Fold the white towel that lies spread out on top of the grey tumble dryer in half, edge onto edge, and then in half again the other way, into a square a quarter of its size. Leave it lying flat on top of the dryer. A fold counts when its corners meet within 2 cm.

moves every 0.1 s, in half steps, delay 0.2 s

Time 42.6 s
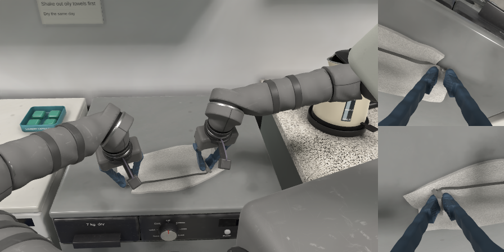C535 R512657427486594531405496469004e603580409 L460658414499593536406511469011e417580321

L500506498500500500495
hold
hold
hold
L498506498498498500500
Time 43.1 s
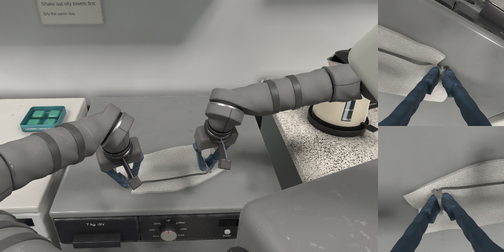C535 R512657427486594531405496469005e603580409 L460658414499593536405511469006e417580321

hold
L498506498498498500490
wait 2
R503484512500500498500 L500484502495500507500
R506462526497500494500 L505460508491500511500
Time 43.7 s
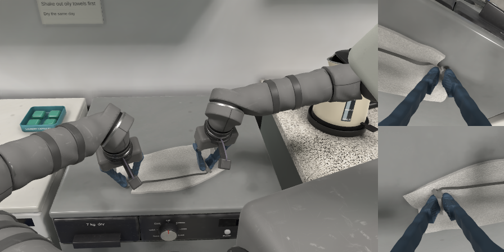C535 R512657427486594531405496469005e603580409 L460658414499593536406511469005e417580321

R510432545495500492500 L508428523487500515500
R511410559493500493500 L511406537485500515500
R510396569493500493500e496438502 L509392551487500511500
R508392574493500495500e492440501 L505392560
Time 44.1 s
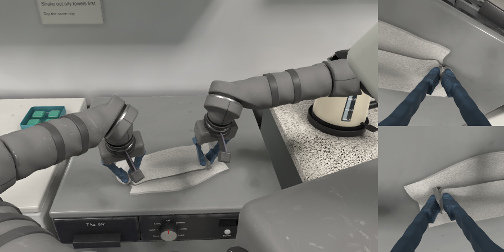C535 R513653430488594530405498468005e603576409 L461654415495594533405506469003e419576324

R506406566 L501406558492498503500
R503424556496500498500 L500426548
R503452536 L499452532
hold
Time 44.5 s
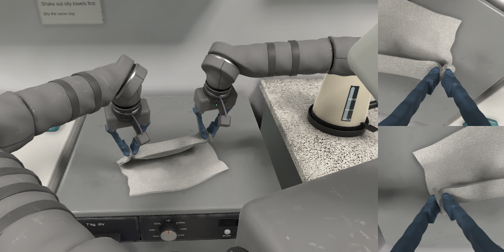C535 R514637441491596527405499468005e602567409 L462637423492596527405501469003e426566333

hold
L496496502500500500500
hold
hold
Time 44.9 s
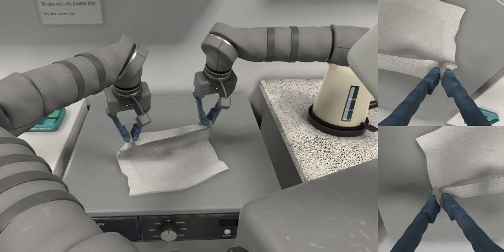C535 R514631445491596526405499468005e601564409 L462632427491596526405500468003e429562336

hold
L498500498
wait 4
R494498527508500501500 L488498523506498503500
R487496555516500505500 L478494548515498507500
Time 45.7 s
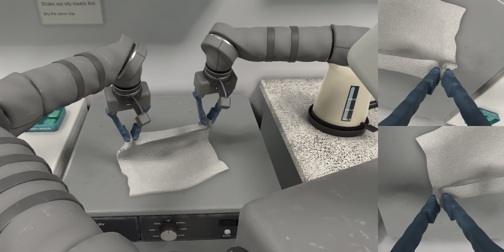C535 R514631445491596526405499468005e601564409 L462631427492596526405500469003e429562336

R474492593527498508500 L467492585525498510500
R464490620533498511500 L459490610533496513500
R458488638539496513490 L453488629539496515500e529532530
R456490644541496514500 L451488633544494516500
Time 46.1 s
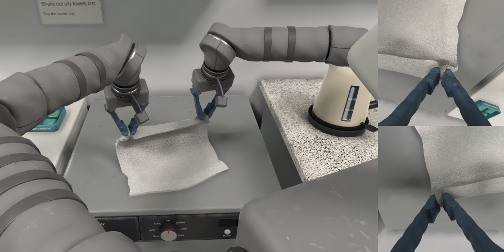C535 R511630454488593534405499468005e600564409 L459631435489594534405500468003e430563338

R460498634543496514500 L453498625542496516500
R466514615539496513500e474550496 L459512606539496515500
R477542582525498508500 L470542575523496510500
R490568547506498501500 L482568542506498503500
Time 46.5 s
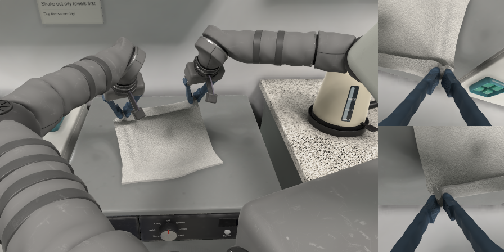C535 R504629475480583551406499466005e594568409 L453630455481583552406500466003e436568343

R505580508492500495500 L494582503490498497500
R518580476479500490500 L506582471479500494500
R527564445469500487500 L517564440467498489500
R536544425460500483500 L525544419459500486500
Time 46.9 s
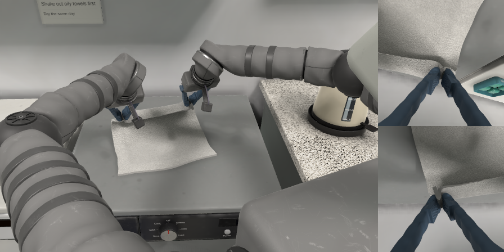C535 R501639482479581554407499464003e589576408 L451639462480581555406500465003e441575346

R540528410454500482500 L530526403452498484500
R543518400452502480500 L533516395450500482500
R545512396450502480500 L535512391448500482500
R545510396450500480500 L535510393448500482500e500484502
